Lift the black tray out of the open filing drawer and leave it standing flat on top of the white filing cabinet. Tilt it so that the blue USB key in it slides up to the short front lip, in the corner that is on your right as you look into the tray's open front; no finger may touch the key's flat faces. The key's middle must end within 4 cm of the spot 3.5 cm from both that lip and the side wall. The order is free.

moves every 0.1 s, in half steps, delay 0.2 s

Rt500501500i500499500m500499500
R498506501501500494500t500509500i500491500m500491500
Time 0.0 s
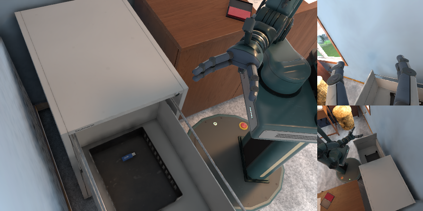C555 R549606340443507418421523557106t500437622i510562623m490562623e609575429

R497516503500502487500t500512500i500488500m500488500
R493530503501504476500t500511500i500489500m500489500
R489544506504504463500t500509499i500490499m500490499
R486556508504508453500t500507499i500490499m500490499
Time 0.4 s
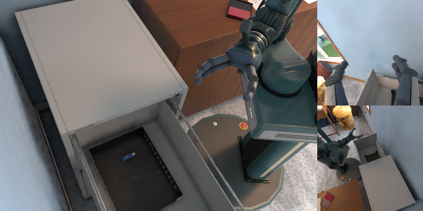C555 R548609341443511419424528558092t500446623i510553624m490553624e609575429

R483568511506512447500t500506500i500489500m500489500
R483574511508516443500t500506500i500488500m500488500
R483576511508520443500t500506500i500488500m500488500
R483578511508524443500t500507500i500488500m500488500
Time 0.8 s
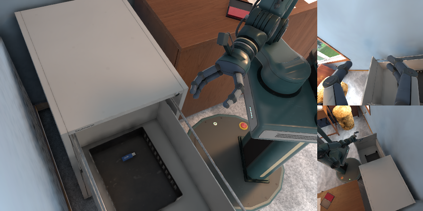C555 R545622343445534423442551564072t500454622i510541623m490541623e605575428

R483582511509526444500t500508500i500489500m500489500
R483586514510530448500t500509500i500495500m500495500
R483590517511532450500t500509500i500496500m500496500
R484594518512534452500t500510500
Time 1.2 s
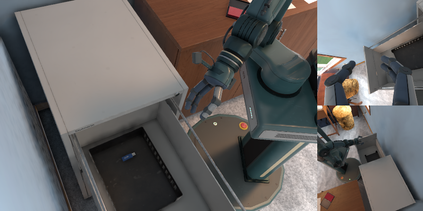C555 R542640345453560436480564574051t500463622i510528623m490528623e597575422

R481598518512536454500t500503499i500495499m500495499e441510440
R482600519513536459500t500512497i500488497m500488497e435512435
R485602520514536463500t500503500i500498500m500498500
R488602523514536466500t500512498i500494499m500494499
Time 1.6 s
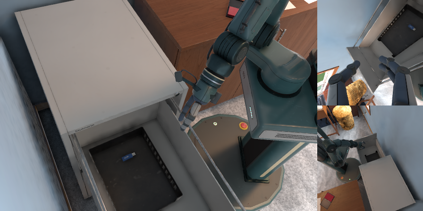C555 R538662349464580453523557579038t500471622i510524623m490524623e587577410

R489602524515534470500t500498501i500506501m500506501
R492602525514532473500i500505501m500505501
R493602523514530476500
R494602525515528480500
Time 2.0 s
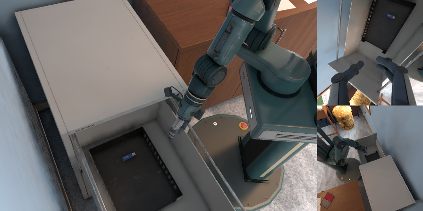C555 R536684353475592470555539574028t500478621i510521622m490521622e573583396

R494602525515526483500
R497602525513524484500
R499600527513524487500
R500600528511522488500
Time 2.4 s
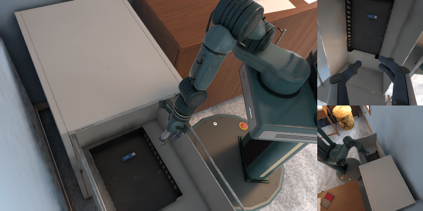C555 R534707358486598484575521563035t500475622i510524623m490524623e559596384

R500600526510520490500
R503600529508516494500
R503600529506508498500
R503594529
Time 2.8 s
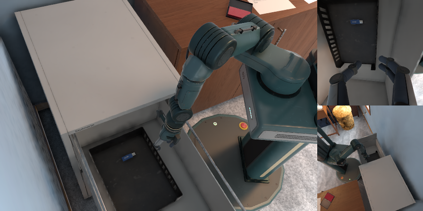C555 R534730364493600494585509551036t500475622i510524623m490524623e549615377

R503584526500502500500
R503566520
R503546513
R502524506
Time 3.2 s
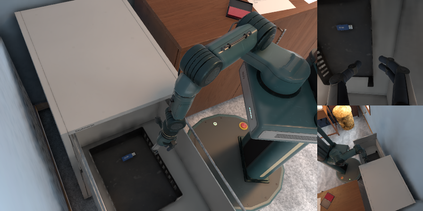C555 R535750370494600497587507549036t500475622i510525623m490525623e547635379

R501508504
hold
hold
hold
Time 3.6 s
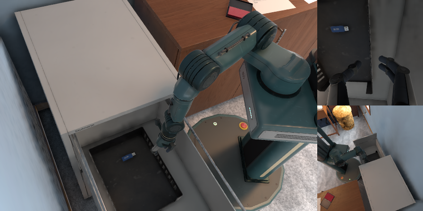C555 R535754371493600496587508549036t500475622i510525623m490525623e548641381

hold
hold
R503498500
hold
R501498502
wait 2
R502508499498500501500t500504500i500495500m500495500
R502520496497498503500
R502534496498498504500t500504500i500495500m500495500
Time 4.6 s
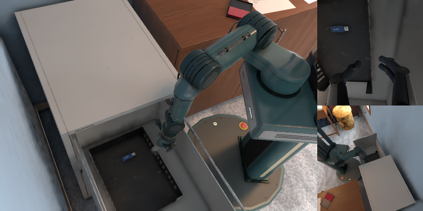C555 R535754371493600496587508549036t500475622i510524623m490524623e548641381

R502544496497500505500t500504500i500495500m500495500
R502550496t500504500i500495500m500495500
R502552499t500504500
R500552500i500497499m500497499
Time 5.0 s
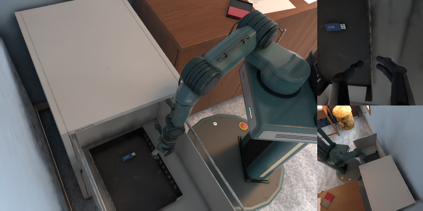C555 R535763370491599494586511550025t500480622i510519623m490519623e550649382

R501548502t500509497i500492498m500492498
R501536502t500501500i500498500m500498500
R501526502t500506498i500495499m500495499
R500514500t500497502i500504501m500504501
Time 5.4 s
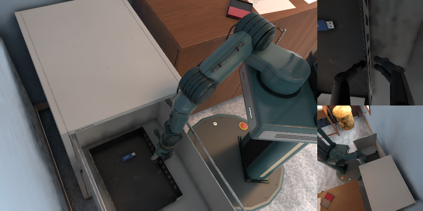C555 R535774370491599494586511550013t500486621i510513622m490513622e551660382

hold
Ri500504501m500504501
hold
Rt500504500i500496500m500496500
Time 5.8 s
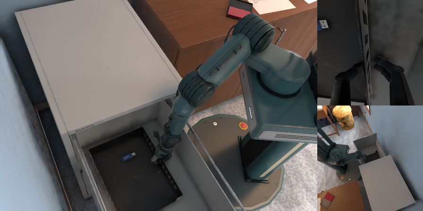C555 R535777370490599494586511549016t500485622i510515623m490514623e551664382

Rt500505500
Rt500505500i500495500m500495500
Rt500505500i500495500m500495500
Rt500505500i500495500m500495500
Rt500501500i500495500m500495500
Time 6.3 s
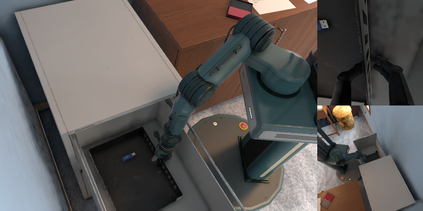C555 R535776370490599494586511549009t500488622i510512623m490512623e551664382

Rt500499500i500495500m500495500
Ri500495500m500495500
Rt500511496i500493497m500493497
Rt500521489i500487493m500487493
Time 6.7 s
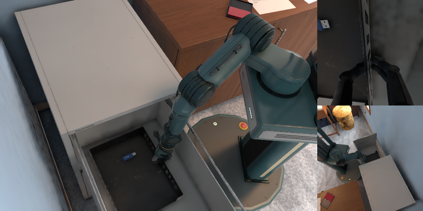C555 R535776370490599494586511549002t500490623i510507623m490507623e551664382

R502498499t500528482i500482488m500482488
R505490491t500526483
R508482481500500503500i500481489m500481489
R512476470498502504500
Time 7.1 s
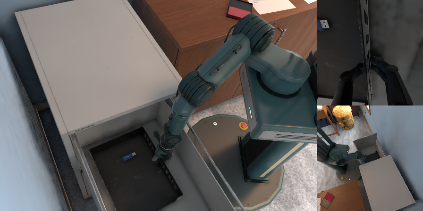C555 R535777370490599494586511549000t500493622i510505623m490504623e551664382

R516472459498502504500
R520470451497502505500
R521472447497502505500
R522468444496502508500
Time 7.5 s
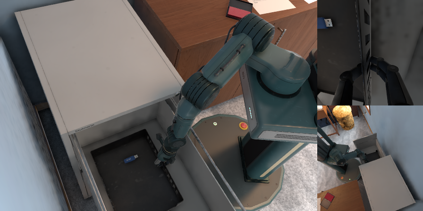C555 R537772363488599494586513548000t500493622i510505622m490504622e553660376

R520462442495500509500
R520448451492500512500e544462485
R517432463490502516500
R511414481489502522500e558440525
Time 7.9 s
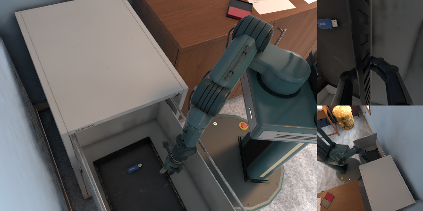C555 R542765351483598491586519547000t500492622i510505622m490504622e559653367

R505404491487500526500
R504398499488500523500t500527482m500482490
R503394500489500519500
R502394499492500512500
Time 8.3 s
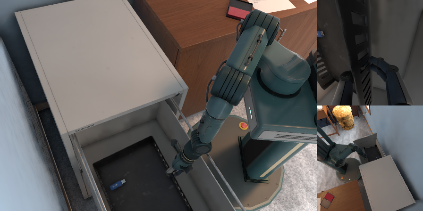C555 R544748346469594484583534544000t500492622i510505622m490504622e570640371

R502396499496498508500
R500398500e506410508
R500396500498500504500e504404512
R500396500
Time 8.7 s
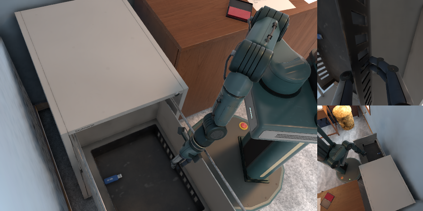C555 R544725346462590479579544543000t500492622i510505622m490505622e577621376

R500396500
R499394498
R499396498498500504500
R499408498
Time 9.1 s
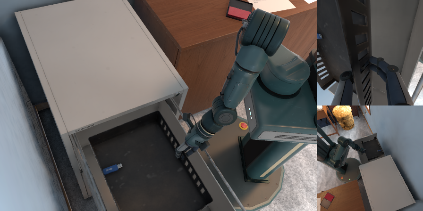C555 R544703346461590479579544542000t500492622i510505622m490505622e577600380

R502422499
R502442499
R502460499
R502478499
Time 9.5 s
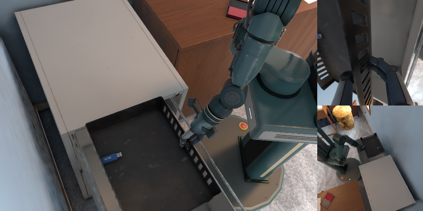C555 R544684346460589479579545542000t500492622i510505622m490505622e578584386

hold
hold
R498494510498504504500t500528481i500482490m500482491
R491492520499510506500
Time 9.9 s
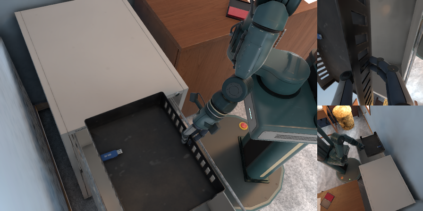C555 R544679345460589479579545542000t500492622i510505622m490505622e579581388

R483492537502518506500
R478492549503524507500
R472492561503530510500
R468490569503534510500e507504528
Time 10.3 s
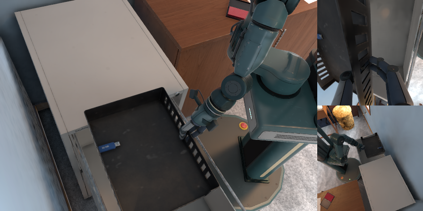C555 R542679350458589483581546537000t500492622i510505622m490505622e579580389

R466490573505534509500e505506529
R465490574506534508500e499508521
R461490570506536511500
R461490570506536511500
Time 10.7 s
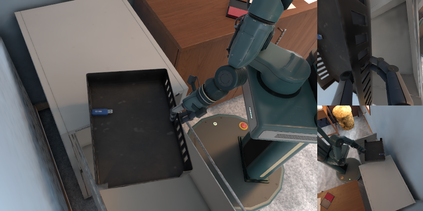C555 R535677364451587497585549519000t500492622i510505622m490505622e579581395

R458490569506536511500
R457490568505536509500
R454490568506536511500
R454492568508534509500
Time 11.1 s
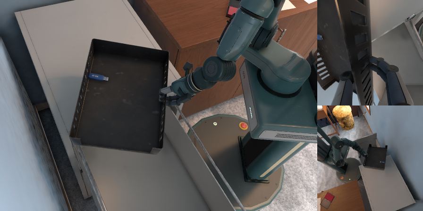C555 R526676380448584515585553498000t500492622i510505622m490505622e577582398

R452490564508534509500
R451490563508534509500
R452490559509532511500
R457490555509526511500
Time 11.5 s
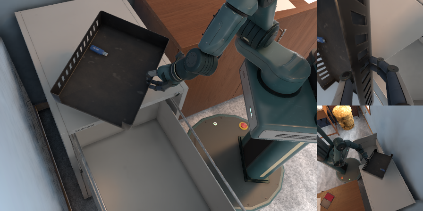C555 R516675395451581532579557479000t500492622i510505622m490505622e571584400

R465488546513518510500
R473488540515512509500
R480488529515506509500
R484488525515502509500
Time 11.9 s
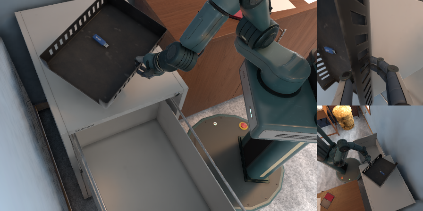C555 R506673407455576547571562467000t500492622i510505622m490505622e564587401

R488488523516500507500
R489490522515500506500
R489490519512498506500
R493492516511498507500
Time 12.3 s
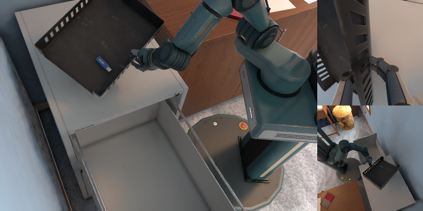C555 R502671414453569556568568472000t500492622i510505622m490505622e561589401

R496494511
R500496503505500503500
hold
hold
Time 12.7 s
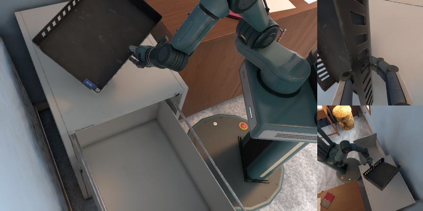C555 R500670417451564560566572477000t500492622i510505622m490505622e560590401

R503502500496500501500
R501508502489500499500t500528480i500483491m500482491
R501516502482500497500
R501522502477500493500
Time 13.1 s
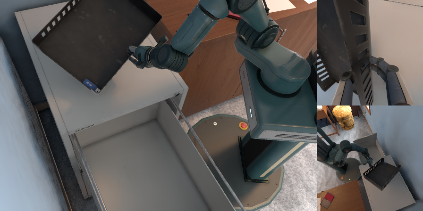C555 R500671417452564560566571477000t500492622i510505622m490505622e560590401

R503528500471500493500
R501530502467500491500
R501530502467500491500
R500530500468500492500
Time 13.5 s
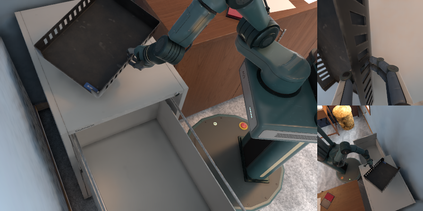C555 R500676417456576547570562465000t500492622i510505622m490505622e560589405

R502532499475500494500
R500532500485500497500
R501530502493500501500
R501526502
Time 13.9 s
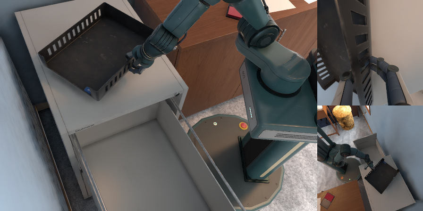C555 R500684417462588528574547452000t500492622i510505622m490505622e557590411

R502520499
R502518499501500502500
hold
R501504502
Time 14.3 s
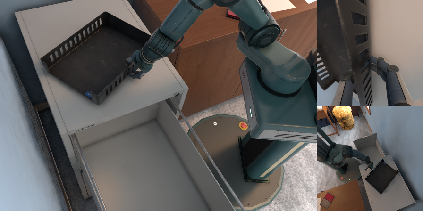C555 R500691417463590524575544450000t500492622i510505622m490505622e554594411

hold
R501504502
R501506502499500498500t500523485i500487494m500487494
R500504503497500493500t500508496i500496498m500496498
R500498503494500489500t500499500i500501500m500501500
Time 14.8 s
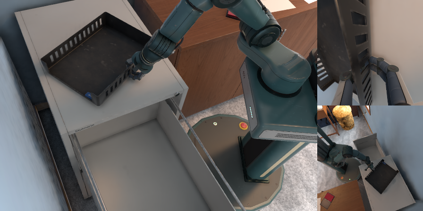C555 R500692416463590524575544450000t500492622i510505622m490505622e554594411

R498486501497500493500t500498500i500503500m500503500
R501472502497500497500t500497500i500504500m500504500
R501450502499500498500t500496500i500504500m500504500
R501434502497502497500t500489500i500512501m500513501
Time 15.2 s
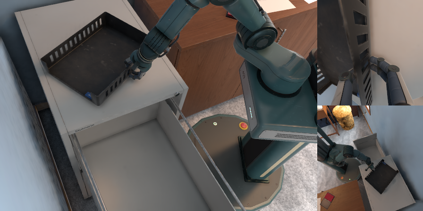C555 R500691417468592521577538449002t500490623i510506622m490506622e552592411

R502426499t500482500i500520501m500520501
R506424498499500496500t500476500i500526501m500526501
R513424494t500473499i500529500m500529500
R515428490i500522500
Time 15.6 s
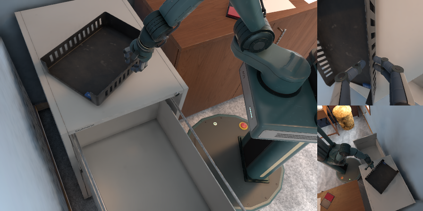C555 R500678416470593520577536448022t500480623i510516623m490517623e558585411

R514446492
R511464494
R506482498t500498500
hold
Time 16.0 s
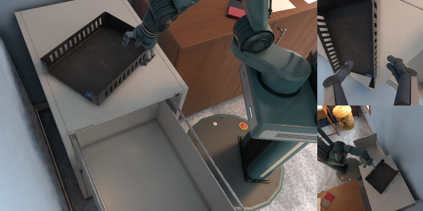C555 R502663415471594520578535448075t500455622i510544623m490544623e567580411

hold
hold
hold
hold
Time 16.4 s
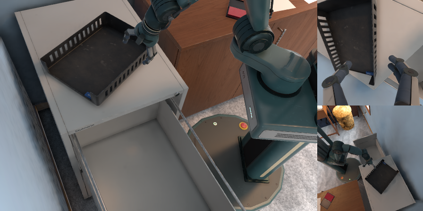C555 R503661414471594520578535448078t500453622i510546623m490545623e568579411

hold
hold
hold
hold
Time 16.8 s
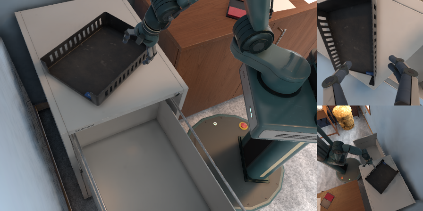C555 R503661414471594520578535448078t500453622i510546623m490545623e568579411

hold
hold
hold
hold
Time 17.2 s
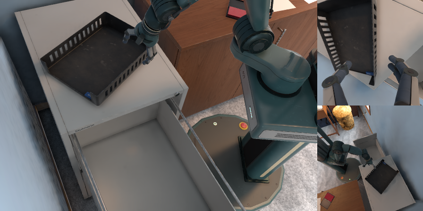C555 R503661414471594520578535448078t500453622i510546623m490545623e568579411

done
